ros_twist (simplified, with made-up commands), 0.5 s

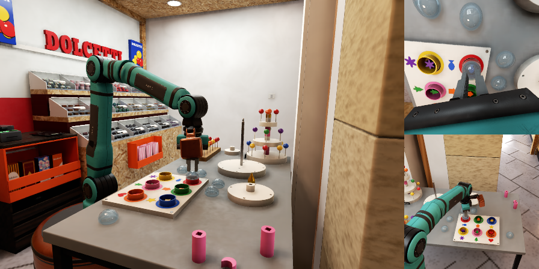R 656 65 850, 0 0 -100, 79 62 0, 16. Camera 1222 -545 1101, -64 75 -15, 76 65 1

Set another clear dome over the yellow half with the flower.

twist: {linear: {x: -0.062, y: 0.126, z: -0.011}, angular: {x: 0.00, y: 0.01, z: 0.62}}
gripper: {position: 0.053}
